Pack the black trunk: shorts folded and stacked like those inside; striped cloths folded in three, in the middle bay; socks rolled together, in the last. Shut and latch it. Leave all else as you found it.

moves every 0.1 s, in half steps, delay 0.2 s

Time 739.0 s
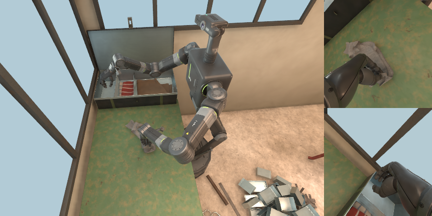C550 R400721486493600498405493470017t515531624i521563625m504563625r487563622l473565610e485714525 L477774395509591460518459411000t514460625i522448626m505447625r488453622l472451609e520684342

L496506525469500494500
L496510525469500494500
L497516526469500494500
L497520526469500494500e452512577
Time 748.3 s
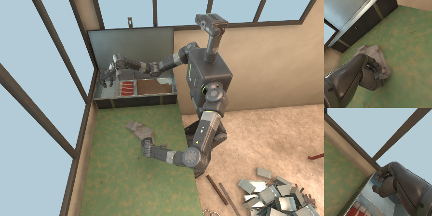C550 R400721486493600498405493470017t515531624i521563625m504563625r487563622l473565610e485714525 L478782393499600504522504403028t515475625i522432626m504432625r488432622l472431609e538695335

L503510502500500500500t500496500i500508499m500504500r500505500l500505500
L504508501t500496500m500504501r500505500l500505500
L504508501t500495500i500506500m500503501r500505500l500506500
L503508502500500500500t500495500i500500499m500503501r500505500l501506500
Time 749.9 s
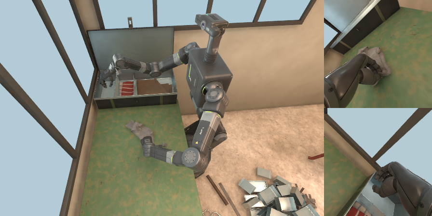C550 R400721486493600498405493470017t515531624i521563625m504563625r487563622l473565610e485714525 L477782396498600508522508403000t516456624i522442625m504444624r487448621l472446609e537697336

Li492517493
hold
hold
Li496519491
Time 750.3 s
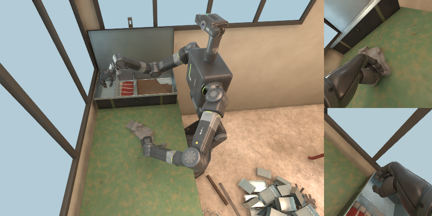C550 R400720486493600498405493470017t515531624i521563625m504563625r487563622l473565610e485714525 L477782396498600508522508403000t514452622i525444625m503444624r487448621l472446609e537697336

L503508500r500501500
hold
L503504500
L503498500496500499500
L504490501494500498500
L503482502491500498500m502510496
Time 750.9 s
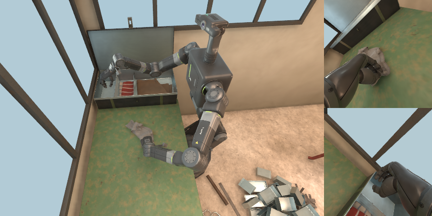C550 R400721486493600498405493470017t515531624i521563625m504563625r487563622l473565610e485714525 L477782396498600508522508403000t514452622i524443625m502444624r487448621l472446609e537697335

L503476502487500497500l500501500
L501474506482500496500
L501474508481500495500e473466502
L500476513478500495500
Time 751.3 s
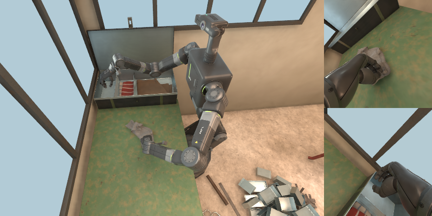C550 R400721486493600498405493470017t515531624i521563625m504563625r487563622l473565610e485714525 L477779396500600502522502403000t514452622i524443625m503443624r487448621l472446609e536694335

L497480513475500496500
L496482518474500494500
L499484517477500494500
L500488516481500495500
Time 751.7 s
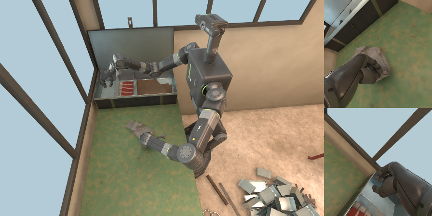C550 R400721486493600498405493470017t515531624i521563625m504563625r487563622l473565610e485714525 L477775397503599487522487403000t514452622i524443625m503443624r487448621l472446609e530688336

L501492511487500497500
L501496506
hold
hold
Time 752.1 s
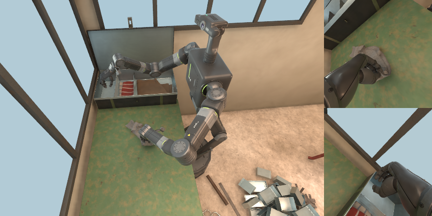C550 R400721486493600498405493470017t515531624i521563625m504563625r487563622l473565610e485714525 L476773400506596474522473406000t514452622i524443625m503443625r487448621l472446609e524685339

L499498507494500498500
L499498514487500497500
L497498523480502497500
L499498527475502496500
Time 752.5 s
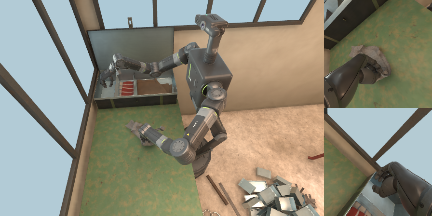C550 R400720486493600498405493470017t515531624i521563625m504563625r487563622l473565610e485714525 L476773400507595471521470407000t514452622i524443625m503443625r487448621l472446609e523685340

L498498529472500493500e442488551
L498498529471500495500e442490556
L496500527471500495500
L498502529471500495500
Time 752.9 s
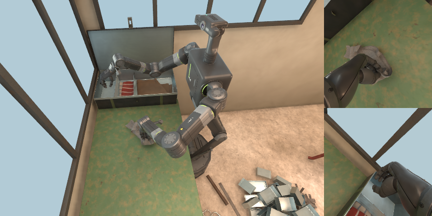C550 R400721486493600498405493470017t515531624i521563625m504563625r487563622l473565610e485714525 L475772405511588454519453414000t514451622i524443625m503443625r487448621l472446609e514684348

L496506527471498492500
L497508526471498492500
L497516526472498493500
L499520524473500496500
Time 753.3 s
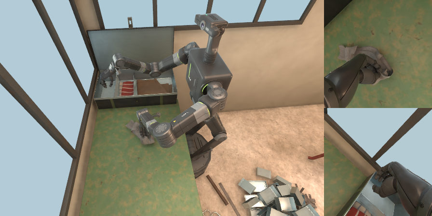C550 R400721486493600498405493470017t515531624i521563625m504563625r487563622l473565610e485714525 L475773410515577437517436425000t514451622i524443625m503443625r487448621l472446609e503683360

L497518520477500497500
L499512514482500496500
hold
L503500502497500500500
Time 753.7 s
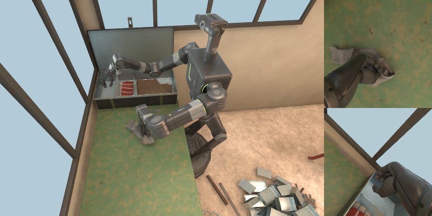C550 R400721486493600498405493470017t515531624i521563625m504563625r487563622l473565610e485714525 L474776414518563425515423438000t514451622i524443625m503443625r487448621l472446609e497687374

L501498498
hold
hold
hold
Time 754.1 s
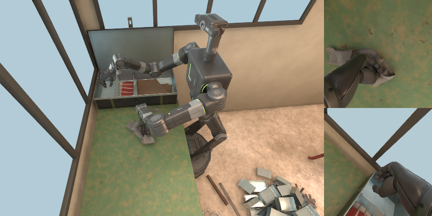C550 R400721486493600498405493470017t515531624i521563625m504563625r487563622l473565610e485714525 L474777415519561423515421440000t514451622i524443625m503443625r487448621l472446609e496688378

L501498498
hold
hold
L501498498
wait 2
Lt505474484i496517492m501509496r500499501l500499500
Lt503491494i497508496m501503498r500494501l500494500
Lt502511501i498497499m501496500r500492500l500491500
Lt502519503i498494501m501494501r501492499
Lt502520504i498493501m501494501r500492500l500493500
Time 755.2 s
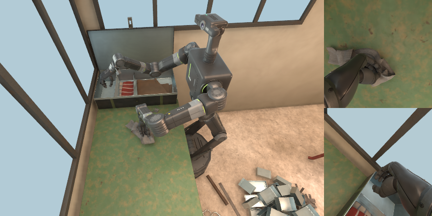C550 R400721486493600498405493470017t515531624i521563625m504563625r487563622l473565610e485714525 L474777414519561423515421440000t513452622i523442625m503443625r487446622l472445609e496688377

Lt500512502i499496501
Lt500503500i500499500
hold
Lt500499500
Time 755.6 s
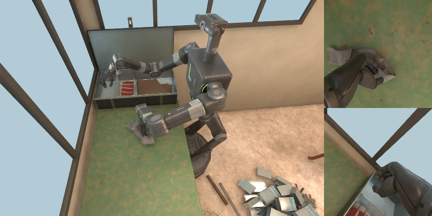C550 R400721486493600498405493470017t515531624i521563625m504563625r487563622l473565610e485714525 L474777414519561423515421440020t515471625i521436626m504436626r487436622l472435609e496688377

hold
L503496500m500500499
L503494500
L500492503
L499492507m500500501
L497490513
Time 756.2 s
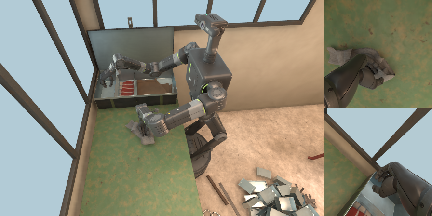C550 R400721486493600498405493470017t515531624i521563625m504563625r487563622l473565610e485714525 L474776414519561423515421440020t515471625i521436626m504436625r487435622l472434609e496687377

L498488519
L498482519504500501500
L499476517515498504500e500482487
L498476512518496504500e504480475
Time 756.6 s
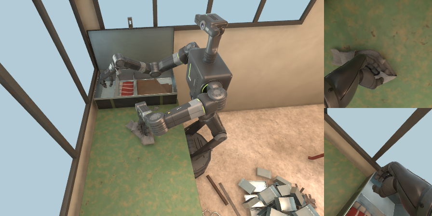C550 R400721486493600498405493470017t515531624i521563625m504563625r487563622l473565610e485714525 L473775418519562423515421440020t515471625i521436626m504436626r487435622l472434609e495687379

Le502490488
hold
L503498500
hold
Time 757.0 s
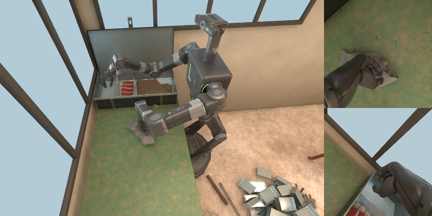C550 R400721486493600498405493470017t515531624i521563625m504563625r487563622l473565610e485714525 L472772420519568429517427434020t515471625i521436626m504436626r487435622l472434609e495684376

L503496500502500501500t500502500i500498500m500498500r500498500l501497500
L504484495515500504500t500507500i500492500m500492500r500492500l501492500
L503472492529498508500t500513500i500487500m500487500r500489500l500488500
L503468487535496510500t500513500i500488500m500488500r500489500l500488500
L504472485538496510500r500492500
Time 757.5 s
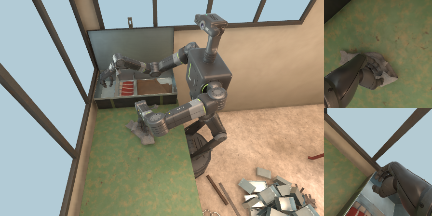C550 R400721486493600498405493470017t515531624i521563625m504563625r487563622l473565610e485714525 L472771420518571432518429432025t515473625i521433626m504433626r487432622l473430610e496684374

L505478481538498510500
L506486479537496511500
L506490474537496511500
L506490469537496511500
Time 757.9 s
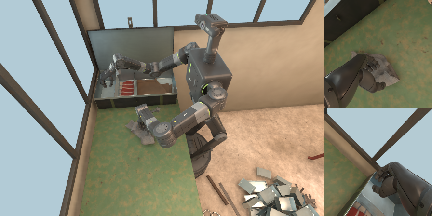C550 R400721486493600498405493470017t515531624i521563625m504563625r487563622l473565610e485714525 L473766418513587453524451416049t515486625i521421626m504421626r487421622l473419610e505682358

L507492465537496511500
L508494461537496511500
L511496455538496510500
L509496453535496510500
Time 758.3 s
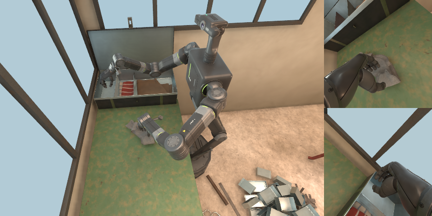C550 R400721486493600498405493470017t515531624i521563625m504563625r487563622l473565610e485714525 L473764413507597477529476407050t515486625i521421626m504421626r487420622l473419610e519684343

L505496471521498506500
L502498488508498503500
hold
hold
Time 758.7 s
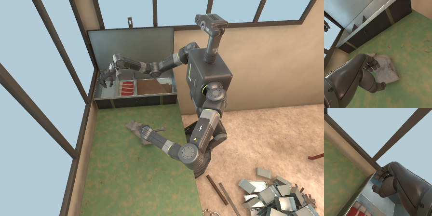C550 R400720486493600498405493470017t515531624i521563625m504563625r487563622l473565610e485714525 L475764405500600500532499405050t515486625i521421626m504421626r487420622l473419610e533687334

hold
hold
hold
L503496502
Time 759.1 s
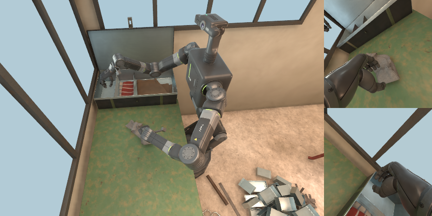C550 R400721486493600498405493470017t515531624i521563625m504563625r487563622l473565610e485714525 L474764405500600500533500405050t515486625i521421626m504421626r487420622l473419610e533687334

hold
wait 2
L502506497500502500500t500496500i500501500m500501500r500503500l500502500
L505514494502504501500t500491499i500504499m500503499
L506524489503506500500t500496500i500502500m500501500
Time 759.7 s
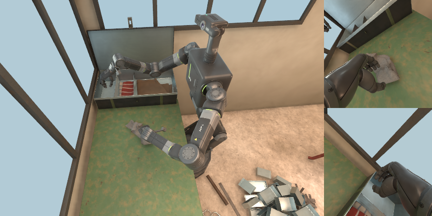C550 R400721486493600498405493470017t515531624i521563625m504563625r487563622l473565610e485714525 L474764405500600500533500405050t515486625i521421626m504421626r487420622l473419610e533687334

L506528489504506501500t500501500i500501500m500501500e504512501
L505532491504506501500t500503500e499514504
L505536494503508502500
L504536495
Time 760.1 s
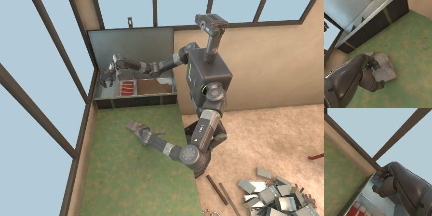C550 R400721486493600498405493470017t515531624i521563625m504563625r487563622l473565610e485714525 L475768403500600502529502404043t515481624i521423625m504423625r487423622l473420610e534689334

L502534497
L502526501
L502520501
L502510501
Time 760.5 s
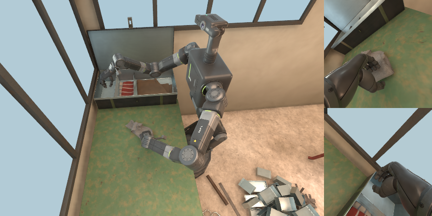C550 R400721486493600498405493470017t515531624i521563625m504563625r487563622l473565610e485714525 L475776402499600503526503403045t515483624i521423625m504423625r487423622l473420610e534693336

L502502501500500500500
hold
L502498501
hold
L502504501
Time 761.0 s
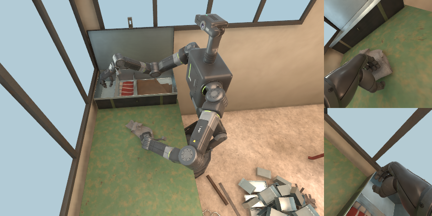C550 R400721486493600498405493470017t515531624i521563625m504563625r487563622l473565610e485714525 L475779402499600503526504403045t515483624i521424625m504423625r487423622l473420610e534695336

L502512501
L502518501
L502518501
L503516500
hold
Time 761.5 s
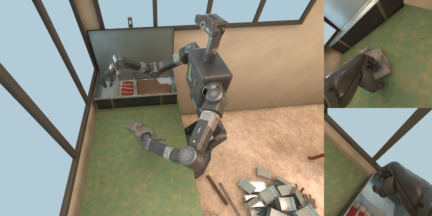C550 R400720486493600498405493470017t515531624i521563625m504563625r487563622l473565610e485714525 L475781402499600504526504403044t515483624i521424625m504424625r487423622l473420610e533696337

hold
hold
Li500498501m499498501
Lr501499500
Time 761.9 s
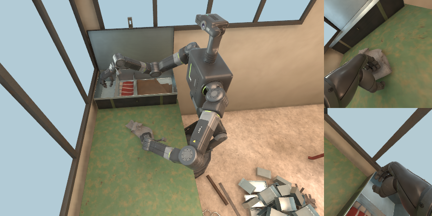C550 R400720486493600498405493470017t515531624i521563625m504563625r487563622l473565610e485714525 L475781403498600505526505403043t515483624i521425625m504425624r487423622l473420610e534697337

Lm499498502
Li499497501m500497502
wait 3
L503514500t500495500i500505500m500504501r499505500l500503500
L502514501i500506500m500505500
L502514504497500498500i500506500m500505500r500505500l500503500
L502514501t500496500i500506500m500505500r500505500l500503500
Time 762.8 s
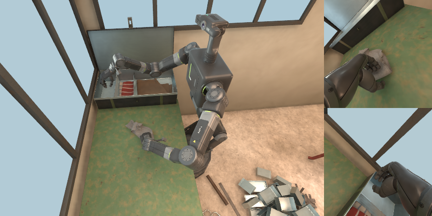C550 R400720486493600498405493470017t515531624i521563625m504563625r487563622l473565610e485714525 L475781403498600505526506403039t515480624i521427626m504427625r488425622l473422610e534697337

L502514501498500499500t500496500i500505500r500505500l500503500
L502514501t500496500i500505500m500504501r500505500l500503500
L503514500t500496500i500505500m500503501r500505500l500504500
L503514500t500496500i500504500m500503501r500505500l500504500
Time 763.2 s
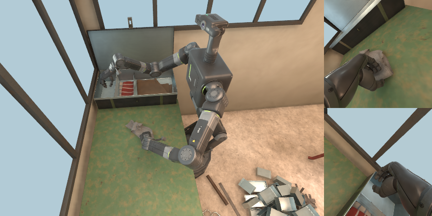C550 R400720486493600498405493470017t515531624i521563625m504563625r487563622l473565610e485714525 L475781405498600506525507403027t515475624i521434625m504433624r487432622l472426610e533697338

L503514500498500499500t500496500i500505500m500504501r500505500l500505500
L503514500500500500500t500496500r500505500l500505500
L503514500t500496500i500504500m500504501r500505500l500505500
L503514500500500500500t500495500i500504500m500504501r500505500l500506500
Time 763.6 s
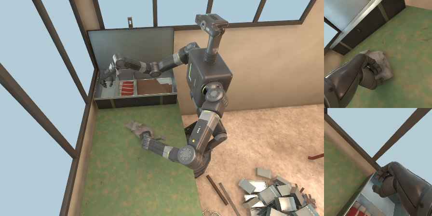C550 R400720486493600498405493470017t515531624i521563625m504563625r487563622l473565610e485714525 L474781406498600507525507404017t515471624i521439625m504439625r488438622l472431610e533698338

L503514500t500495500i500504501m500504501r500506500l500506500
L504514498501500498500t499494500i500504501m500504501r500506500l500506500
L504514498501500498500t499493499i500505500m499504500r500506500l500506500
L504516498503498500500t499493499i500506499m499505500r500506499l500506500
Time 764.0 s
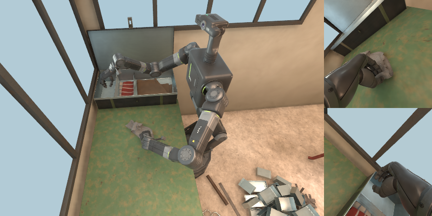C550 R400720486493600498405493470017t515531624i521563625m504563625r487563622l473565610e485714525 L474781407497600509525509404008t516467625i521444626m505444625r487444622l472439610e533699339

Lt500492499i500504499m500499500r500506499l500506499
L505514494498500499500t500490497i499504498m500501499l501507499
Lt502475490i498512495m501506497r500503500
Lt504463481i498520491m501510496
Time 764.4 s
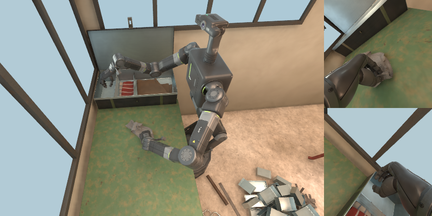C550 R400720486493600498405493470017t515531624i521563625m504563625r487563622l473565610e485714525 L474781408497599511526512404003t515465626i521448626m504446625r487450622l472447609e533700339

L505514497t505461478i498523489m501511495
Lm500509496
hold
hold
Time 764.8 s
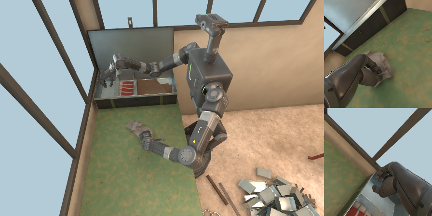C550 R400720486493600498405493470017t515531624i521563625m504563625r487563622l473565610e485714525 L474781407497599511525512404000t515462625i521448626m505449624r487452622l473451609e533700339

hold
L505508497496500499500
L504500498491498498500
L506490499488498496500t505462479e483474499
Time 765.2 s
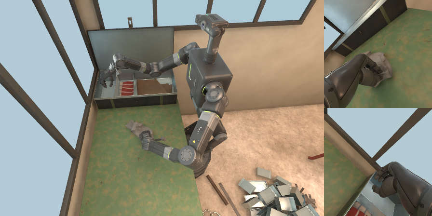C550 R400720486493600498405493470017t515531624i521563625m504563625r487563622l473565610e485714525 L474781407497599511525511404000t516462624i521448626m504449624r487452622l473451609e533699339

L504480501485498496500e478466498
L502474501484496495500e474462500
L501472506481494495500e471466505
L500474510478494493500
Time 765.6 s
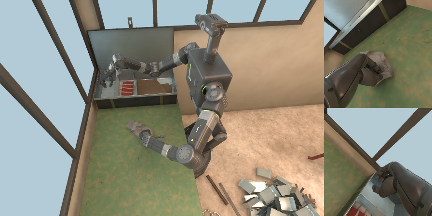C550 R400721486493600498405493470017t515531624i521563625m504563625r487563622l473565610e485714525 L474778407499600503527503404000t516461624i522448626m504450624r487453622l473451609e531695338

L499476514476494491500
L496478518476492491500
L493480518475492493500
L493484518478494493500
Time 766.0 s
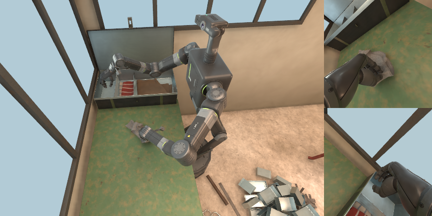C550 R400720486493600498405493470017t515531624i521563625m504563625r487563622l473565610e485714525 L474774408505599488531487406000t515461624i522448626m504451623r487453622l473451609e525688340

L496490515484496495500
L499494507
L503496502497498500500
L503498500
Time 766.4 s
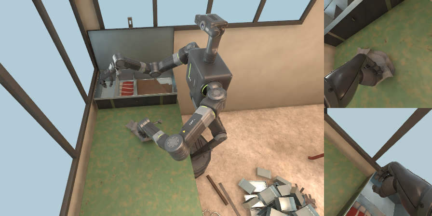C550 R400721486493600498405493470017t515531624i521563625m504563625r487563622l473565610e485714525 L473771411510596475534473410000t515461624i522448626m504451623r487453622l473451609e517685345

hold
hold
hold
L499498507494498498500
L498496512488496496500
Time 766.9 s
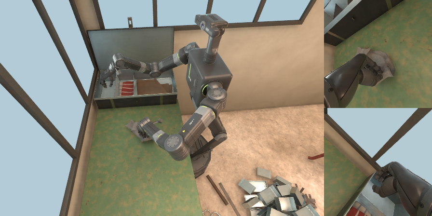C550 R400721486493600498405493470017t515531624i521563625m504563625r487563622l473565610e485714525 L473771411510596474534472410000t515461624i522448626m504451623r487453622l473451609e517685345

L495496519483494492500
L493496522479492491500
L492498527477492490500e451492555
L492498527475490490500e450490560
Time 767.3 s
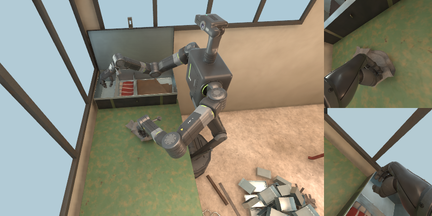C550 R400721486493600498405493470017t515531624i521563625m504563625r487563622l473565610e485714525 L472771412514594468536465413000t515461624i522448626m504451623r487453622l473451609e513684349

L490498525475490490500
L491500524475490490500
L491502521476490489500
L491506521477488487500
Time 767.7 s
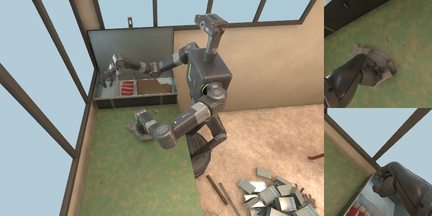C550 R400721486494600498405493470017t515531624i521563625m504563625r487563622l473565610e485714525 L470771417523586454538449423000t515461624i522448626m504451623r487453622l473451609e503683360

L489510520480488487500
L489512520480488487500
L489516517479488488500
L489516517479488488500
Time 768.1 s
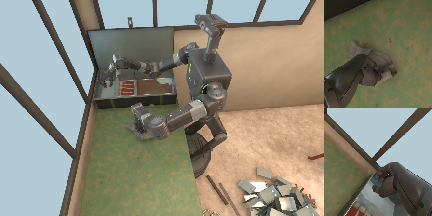C550 R400721486493600498405493470017t515531624i521563625m504563625r487563622l473565610e485714525 L468772421535575444538434436000t515460624i522448626m504451623r487453622l473451609e496684373

L492514514483490489500
L494510511488494493500
L496506505
hold
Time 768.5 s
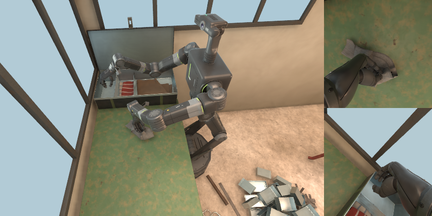C550 R400721486493600498405493470017t515531624i521563625m504563625r487563622l473565610e485714525 L466775424546563437537422449000t515460624i522448626m504451623r487453622l473451609e493689387

hold
hold
hold
hold
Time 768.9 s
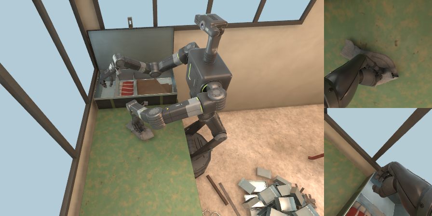C550 R400721486493600498405493470017t515531624i521563625m504563625r487563622l473565610e485714525 L466776425548560436536420452000t515460624i522448626m504451623r487453622l473451609e493690390

L502498497
hold
hold
hold
Lt505467482i497520490m501505497r500499500l499499501
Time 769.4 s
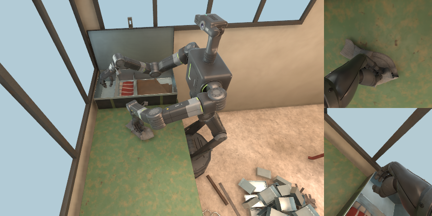C550 R400721486493600498405493470017t515531624i521563625m504563625r487563622l473565610e485714525 L466776425548560436536420452000t515460624i522448626m504451623r487453622l473451609e493690389

L501498498t502483492i499507496m501497500r500492500l498493501
Lt501503499i499490500m500488501r500487501l499487501
Lt500511501i499488500m500486502r500486500l500486500
Lt500514502i499489500m500488502r500489500
Lm500495501l501494499
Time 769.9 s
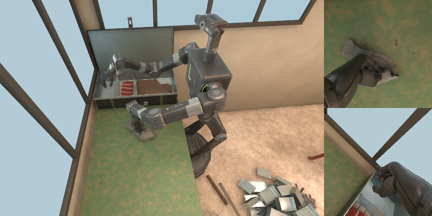C550 R400721486493600498405493470017t515531624i521563625m504563625r487563622l473565610e485714525 L466776424548560436536420452003t515460623i522442626m504442624r487443622l471441610e493690389

Lt500503500i500499500
hold
hold
L503496500
L503494500
